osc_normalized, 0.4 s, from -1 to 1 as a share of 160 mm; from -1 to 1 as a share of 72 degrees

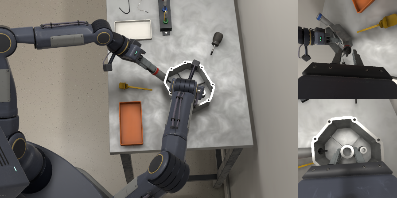R 646 -90 830, 38 18 -91, 42 -91 0, 41. L 592 51 899, 30 -65 -70, -1 74 -68, 33. Camera 44 -463 2459, 27 26 -93, 67 -74 -1

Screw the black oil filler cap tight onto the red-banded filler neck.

[0.000, 0.000, 0.000, 0.000, 0.000, 0.000, 0.52, -0.004, -0.002, 0.002, -0.183, 0.413, 0.453, 0.39]
